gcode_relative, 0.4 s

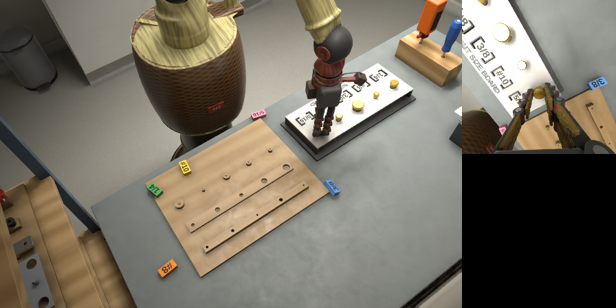R 509 193 73, 0 0 -100, 93 -37 0, 26. Base. Camera 1026 -256 891, -55 19 -81, 45 89 -9

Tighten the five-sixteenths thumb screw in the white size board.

G91 G1 X0.4 Y-0.1 Z-0.3 A-0.4 B0.1 C-27.8 S41.0
